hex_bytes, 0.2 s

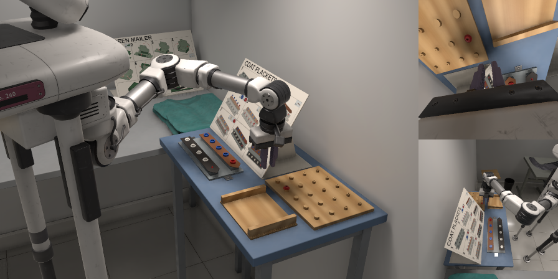R 165 656 1119, -1 99 12, -94 3 -33, 17. Camera 741, 0 46 89, 100 1 0

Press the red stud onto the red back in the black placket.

99A6E087B7AD903754D97
